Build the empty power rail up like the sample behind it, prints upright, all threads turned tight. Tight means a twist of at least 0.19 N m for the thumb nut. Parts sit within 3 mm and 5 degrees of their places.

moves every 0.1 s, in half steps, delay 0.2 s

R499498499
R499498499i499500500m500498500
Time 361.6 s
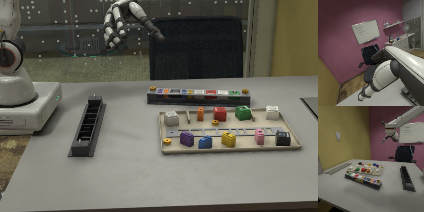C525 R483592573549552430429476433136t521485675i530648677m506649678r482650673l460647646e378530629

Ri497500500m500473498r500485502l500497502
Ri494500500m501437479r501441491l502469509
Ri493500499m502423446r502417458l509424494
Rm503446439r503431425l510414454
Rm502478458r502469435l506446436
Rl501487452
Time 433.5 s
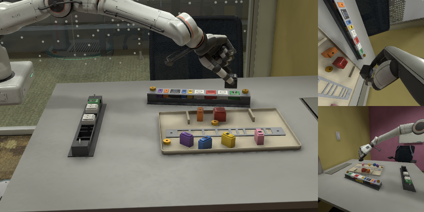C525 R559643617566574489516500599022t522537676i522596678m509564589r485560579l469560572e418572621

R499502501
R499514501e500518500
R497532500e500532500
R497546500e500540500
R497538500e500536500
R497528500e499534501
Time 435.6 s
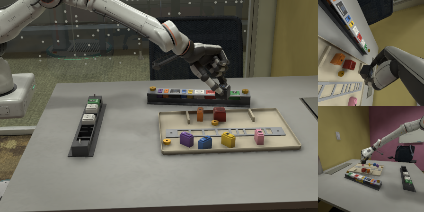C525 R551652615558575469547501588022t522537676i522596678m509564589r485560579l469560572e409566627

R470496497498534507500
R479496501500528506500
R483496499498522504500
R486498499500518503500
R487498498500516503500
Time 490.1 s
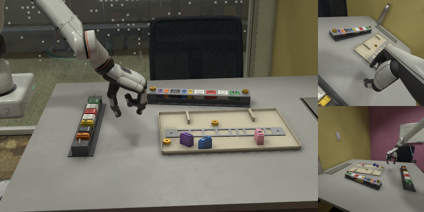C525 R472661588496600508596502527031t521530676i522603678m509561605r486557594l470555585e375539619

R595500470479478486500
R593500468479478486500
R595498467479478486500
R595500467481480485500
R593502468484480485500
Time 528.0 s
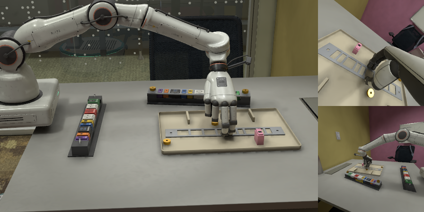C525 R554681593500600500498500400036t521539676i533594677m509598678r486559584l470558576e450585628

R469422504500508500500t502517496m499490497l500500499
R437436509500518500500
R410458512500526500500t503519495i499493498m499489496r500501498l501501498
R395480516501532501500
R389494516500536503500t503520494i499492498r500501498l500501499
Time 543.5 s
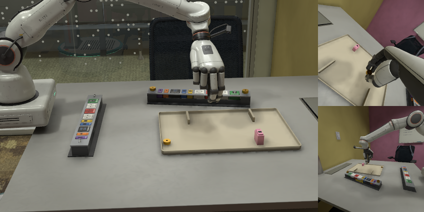C525 R541657609499600499516499401016t521547676i534584678m509585678r485560580l469559572e431562633

B442491502
B445492501
B450493501
B461495501
B473496501
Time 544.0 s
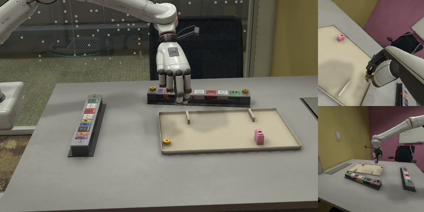C525 R511657602500600499517499401016t521547676i534584678m509585678r485560580l469559572e402562626

R500500500 B487498500
hold
hold
hold
hold
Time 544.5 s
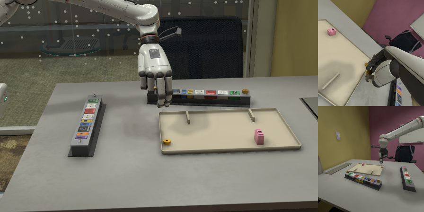C525 R499657600500600500517499401016t521547676i534584678m509585678r485560580l469559572e389562624

hold
hold
hold
hold
hold
R484500512500494500500
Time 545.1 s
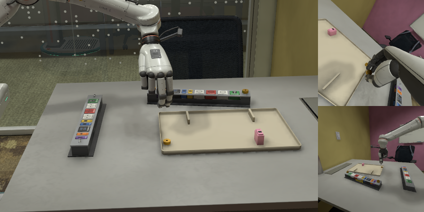C525 R499657600500600499517499401016t521547676i534584678m509585678r485560580l469559572e389562624

R469500526500488500500
R453500538500482500500
R443500547500476500500
R430502560500466500500
R422502566500458500500
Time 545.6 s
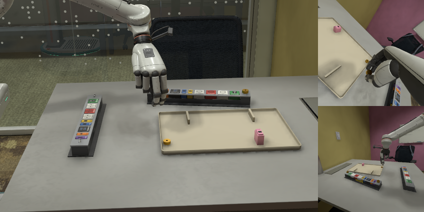C525 R492657607500600499528499404016t521547676i534584678m509585678r485560580l469559572e384556625

R418502568501452501500
R417502569501448501500
R420502566501448501500
R417502569501444501500
R418502568501444501500
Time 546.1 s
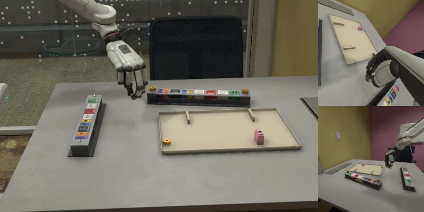C525 R471658625500600499566499425016t521547676i534584678m509585678r485560580l469559572e363539627

R417502569503444503500
R420502566503448503500
R420504566501450501500
R420508566501454501500
R428510561503460503500
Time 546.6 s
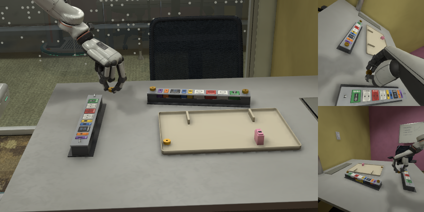C525 R449660644500600498595499468016t521547676i534584678m509585678r485560580l469559572e342530625

R440518550503468503500
R455526539503478503500
R472526523503488503500
R491522508501494501500
R499512501
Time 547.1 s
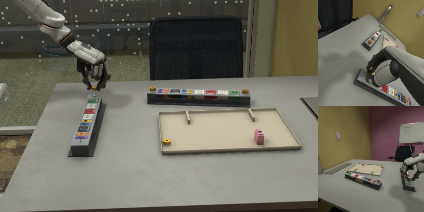C525 R432664659500600498600500497016t521547676i534584678m509585678r485560580l469559572e332528623

hold
hold
hold
hold
hold
R503498497
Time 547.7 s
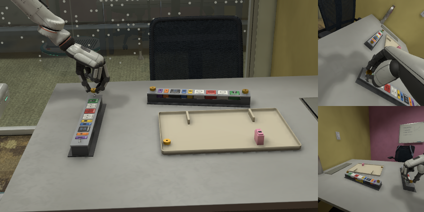C525 R432667660500600499600500499016t521547676i534584678m509585678r485560580l469559572e333528624

hold
hold
hold
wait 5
R497504500501500499500
R497508500
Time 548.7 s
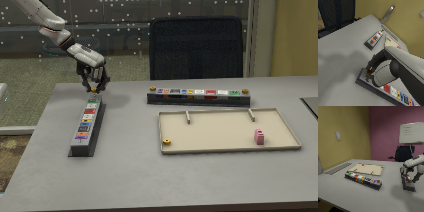C525 R432667659500600499600500499016t521547676i534584678m509585678r485560580l469559572e334529624

R496512498500500497500
R499510499
R499510499
R499510499
hold
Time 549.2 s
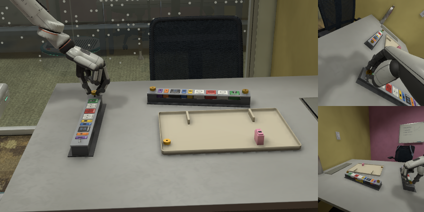C525 R432669659501600499600499499016t521547676i534584678m509585678r485560580l469559572e335529624

Rt502513496m500492496r500501499
hold
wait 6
R500500500500522500500
R500500500500546500500
R500498500500566500500
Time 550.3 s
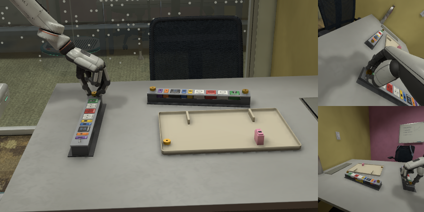C525 R432670659501600499600499499016t522547676i534584678m509585677r486561579l469559572e336529625

R501498499500580500500
R500500500499594501500
R500500500499600501500
R500500500499604501500
R501500499499608501500
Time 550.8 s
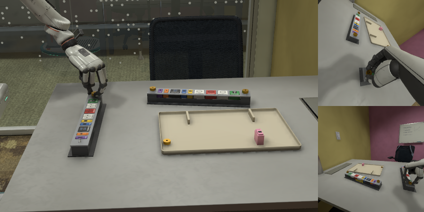C525 R432671660501600499579499439016t521546676i534583678m509585677r486561579l469559572e343532634

R501500499500610503500
R500500497500610503500
R502500496501612501500
R502500496501612501500
R502500496501612501500
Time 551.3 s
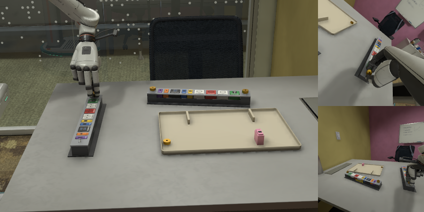C525 R432671660500600499490499401016t521546676i534583678m509585677r486561579l469559572e362545647

R499500496501610501500
R499500496501610501500
R500500494503604500500t502510498i499496499m499495498
R499500493503588500500t501503499i500499499m500498499
R497498494503568500500t500499500i500501500m500501500
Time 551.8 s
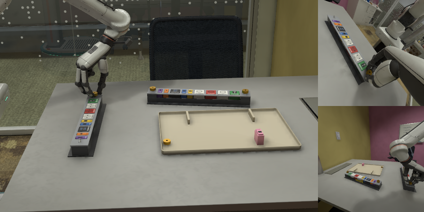C525 R432671660499600498409499459016t521546676i534583678m509585677r486561579l469559572e378556643

R499498496503538500500t500499500i500502500
R500498497503510500500t500499500i500503500m500502500
R500498497503476500500t501498500i500503500m500502500
R499500499501446499500t501497500i500503500m500503500
R499500501500420497500t500498500
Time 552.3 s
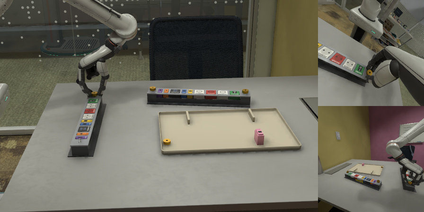C525 R432671659499600500400499509020t520545676i534585677m509587677r486561579l469559572e381555636

R499498501499402499500t500499500i500503500m500502500r500498503l501498503
R499498501497392500500r500499505l500498505
R497498500497392500500r501496507l501496506
R499496501499390499500i500501500r501498508l500498507
R497496500499390499500r500499506l501500505
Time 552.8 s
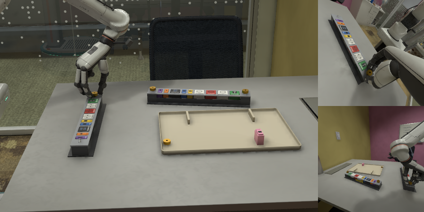C525 R432671659499600500422500438026t521542676i534589677m509590677r486559582l469557575e376554645

R497498500497388497500r499501505l500501504
R497498500497390497500r499500503l501500503
R497496500499394499500r500500503
R497496497501394499500t500502500m500498500l501500502
R497496497501396499500t500505500i500497500m500496500r500500501
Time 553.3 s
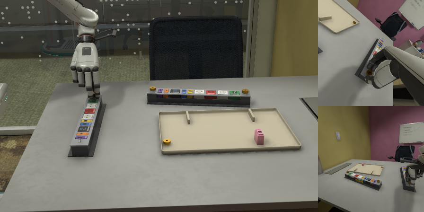C525 R432671660500600499515499401027t521542676i534590677m509590677r486557592l469556583e358541645

R496496498500402497500
R496498498500420497500t500499500m500496500
R494498497501442499500i500497501
R497498497501468499500
R499498499501494499500t500503500i499501500m499500500
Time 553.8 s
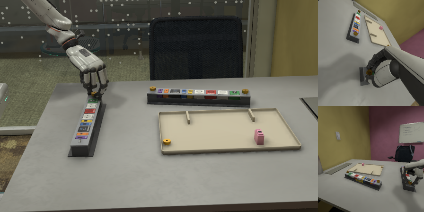C525 R432671660500600499587500452021t521545677i534588677m509586677r486557594l470556585e342531632

R499498499501522499500t501509499i499499499m500498499r500500497l500500497
R499498499501546499500t501514497i499496498m500495498r500500496l501500496
R500498500500572500500t501512496r500500496
R503498500500590500500t502513496i499494498m499493498r500500496l501501496
R501500501499602501500r500500496
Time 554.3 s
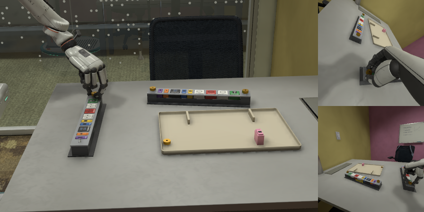C525 R432671659501600500586500449018t521547676i533587678m509585677r486557591l470556582e342531632

R503498500499608501500m500495498r500501496l501501497
R503498500499610501500r500501496l500501497
R501498499501608501500r500501496l500501497
R503498497501608501500
R503498497501608501500r499501497l500501497
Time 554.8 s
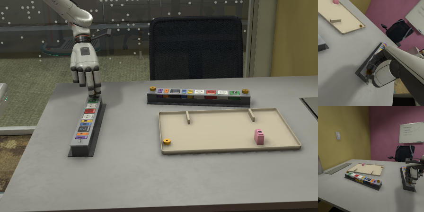C525 R432671660501600499508499400016t521547676i533586677m509583677r486558585l470557577e358542646

R502500496501612501500
R502498493501610501500r499502498l500501498
R502498493501608501500
R500498494503606500500t502510497i500496499m500496498r500501499
R499498493503588500500t501503500i500499500m500499500r500499500
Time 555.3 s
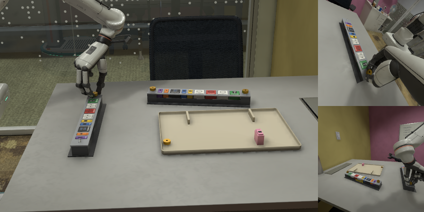C525 R432671660500600498419499441016t521547676i533586677m509584677r486559581l469559573e376554645

R499498493503566500500t500499500i500501500m500501500l500500501
R500498494503536500500i500502500m500501500
R500498494503508500500t501499500i500503500m500502500
R499498496501476499500t501498500i500503500m500502500
R497498497501448499500m500502500
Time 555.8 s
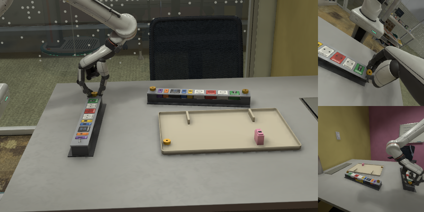C525 R432671660499600499400499508020t520545676i533587677m509585677r486559581l469559573e381555636

R497498500500422500500i500499500
R499500501500402500500i500499500m500503500r500499503l501498503
R499498501499394499500t500499500i500501500m500503500r500499505l500499504
R499498501497390500500l501497507
R499498501497392500500r500500503
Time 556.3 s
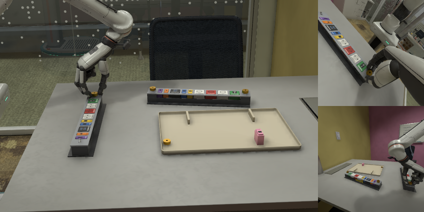C525 R432671659500600500410500455024t521543676i534589677m509588677r486558582l469559574e378555643

R497498500499390499500m500501500r500500503l501498504
R497496500499392499500t501499500i500501501r500500503l501500502
R497496500499390499500r500500503l501500502
R499496499499390499500r500500503l501500502
R497498497500392497500t500503500i500497500m500498500r500500505l501500502
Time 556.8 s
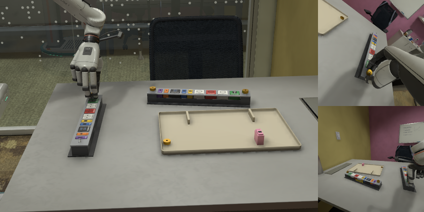C525 R432671660499600500493500400027t521542676i534591678m509591678r486557588l469555582e362544647

R496498498500398497500t500505500i500494500m500496500
R494496500500404497500i500494500m500496500l500500501
R496496498501420499500t500499500m500496500
R496498496501440499500t500503499i500499499m499500500
R496498498501468499500t500508498i499497498m500498499r500500496l501500497
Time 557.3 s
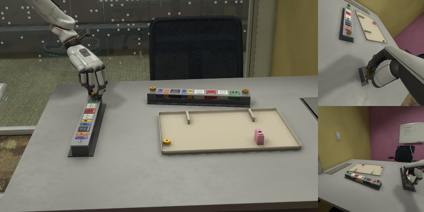C525 R432671660500600499580499440021t522545677i534586678m509588678r486557594l470556585e344533635

Rt501513497i499495498m500497498
Ri499493498m500496498r500500496l501501496
Rt500506499i499494499m500497499r500500496l501501496
Rt500506498r500500496
Rr500501496l501501497
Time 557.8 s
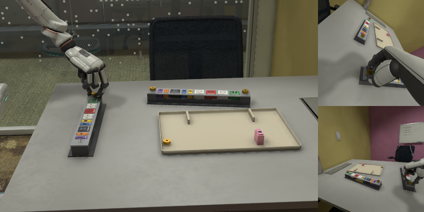C525 R432671659500600499594500465016t522548676i534586678m509586677r486557590l470556581e340530630

R500498497500504500500r500501496l500501497
R501498499500522500500
R500498500500546500500t501508498m500497499r499501496l500501497
R500498500500572500500t502509498i499495498r499501496l500501497
R501498499500590500500t502510498i499494498m500496499l500501497
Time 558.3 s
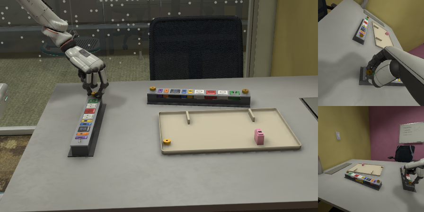C525 R432671659500600500591499458017t521547676i533585678m509585677r486558584l470558576e341531631

R500498500500600500500t503512497i499494498r500502498l500501498
R500498500499606501500t503513496
R501500499500610503500t503514496i499493498m499495498r500502499
R500500497500610503500
R502498496501610501500
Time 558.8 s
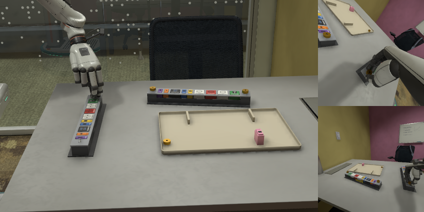C525 R432671660501600499529499404016t521548676i534584678m509585677r486560580l469559572e354539644

R502498496501608501500
R500498494501608501500
R500498494501608501500t503512497m500497499
R500498494501608501500
R500498494503604500500t503509498i499495499m500498499
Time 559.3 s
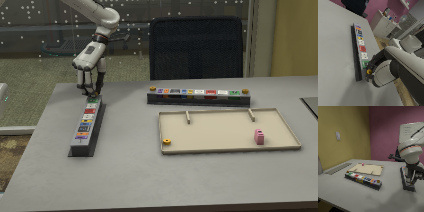C525 R432671660501600499432499426015t521548676i534584678m508584677r486561579l469559572e373552647

R499498496503588500500t501503499i500498499m500499499
R499498496503568500500t500499500i500501500m500501500
R499498496503538500500t500499500i500502500m500501500
R499498496504508499500t500499500i500502500m500502500
R499498496503476500500t500498500i500503500m500503500
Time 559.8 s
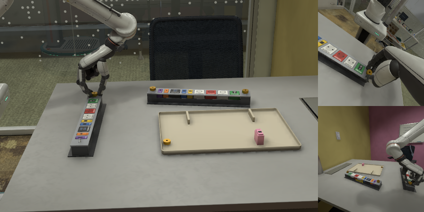C525 R432671660499600498400499504017t520546676i534584678m508585677r486561579l469559572e381556637

R497498497501446499500t501497500i500503500m500504500
R497500500500420500500i500503500m500504500
R499498501500402500500i500503500m500502500r500499502l500499502
R499498501499392499500r500500505l501498505
R499498501499390499500l501498505
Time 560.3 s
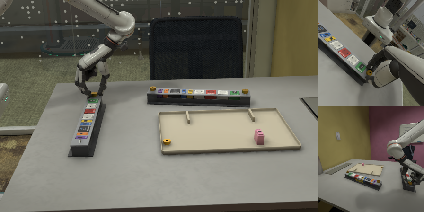C525 R432671659499600500404500473025t521543676i534589678m508589677r486561579l469559572e379555641

R499498499497392500500m500500501r500500504l501498505
R499498499496390498500r500499503
R497498500497390497500
R497498500499392499500r500499502l500500501
R499496499499388499500r500499502l500500501
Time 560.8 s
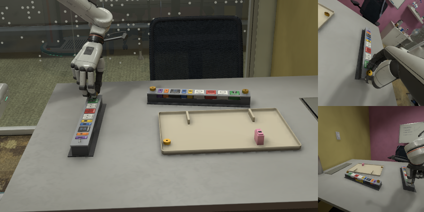C525 R432671659499600500473500404026t521543676i534591678m508590678r486560586l469556579e366547647

R499496499500390497500t500502500i500498500m501497500r500498507l501499505
R496496498501394499500t500504500i500495500m501495500
R496498498501404499500t500504500
R496498498500420497500t500499500i500499500m500499500
R496498498500442497500t500503499i499500500m500499499r500500499
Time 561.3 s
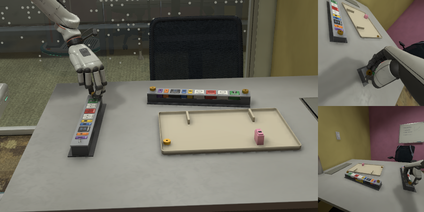C525 R432671659500600500568500426023t521544676i534589678m509588678r486557593l470555584e347534637

R496498498501468499500t500509497i499498499m499497498r500500496l500501497
R499498499501494499500t501514496i499494498m499493497l501501496
R499498499501522499500r500500496
R500496500500546500500t501511497i499494498r500500496l501501496
R500496500500570500500r500500496
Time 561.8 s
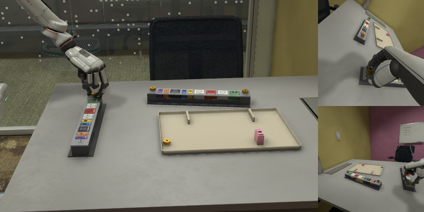C525 R432671659500600499593499464018t522547676i533586678m509585677r486557591l470556582e340531630

R501498499500590500500m500495498r500501496l500501497
R501498499500600500500r499501496l500501497
R501498499499608501500
R501498499500610503500t501512497r499501496l500501497
R501498499500610503500
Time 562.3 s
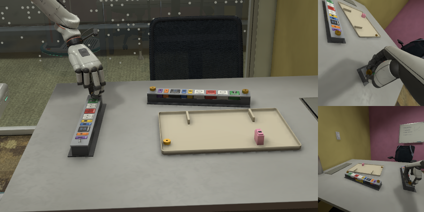C525 R432671660501600500548499413017t521546676i533585677m509584677r486558585l470558577e350536641

R500498497501610501500r500501497l500501497
R502498496501610501500r500502498
R502498496501608501500
R502498496501610501500
R500498494503608500500
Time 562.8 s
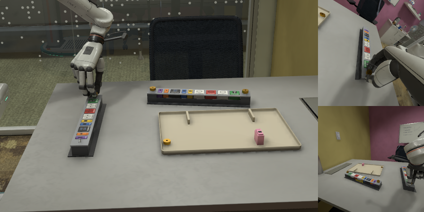C525 R432671660501600499449499414017t521546676i533585677m509584677r486559580l469559573e370550648

R500498494503602500500t501509498i499497499m500496499
R499498496503586500500t501503500i500499500m500499500
R499496496503566500500t500499500i500501500m500501500
R499496496503538500500i500502500m500501500
R499498496503508500500t501499500i500502500m500502500
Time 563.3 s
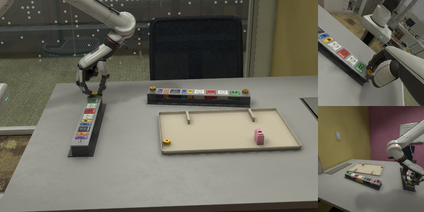C525 R432671660500600498400500492018t520546676i533585677m509585677r486560580l469559572e381556639

R499500496503476500500t501498500i500503500m500502500
R499498499503448500500i500501500m500502499
R499498501501420499500
R499498501499400499500i500501500m500502500r500499502l500499502
R497498500497394500500m500502501r500496505l501496504
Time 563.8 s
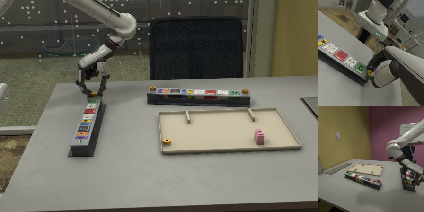C525 R432671659499600500401499490024t521543676i533588677m509588677r486560580l469559572e380556639

R497498500497392500500t500499500i500502501m500502501r500498508l501497507
R500498500499390499500r500499506l501499504
R500498500499390499500r500500504l501500503
R497498500499390499500r500500503l501500502
R497498500499392499500i501501500r500500503l500500502
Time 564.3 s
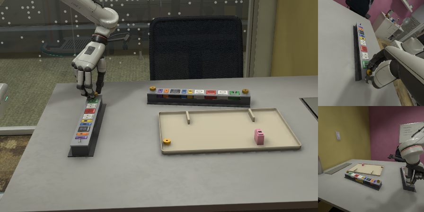C525 R432671659500600500454500411027t521542676i533590678m509591678r486557587l469556578e369549647

R496498498499392499500r500500503l500500502
R497496497499392499500t500502500i500497500m500497500r500500504l501500504
R496496498500396497500t500505500i500495500m500495500
R496496498501402499500i500494500
R496498498501420499500t501500500i500499500m501500500l500500501
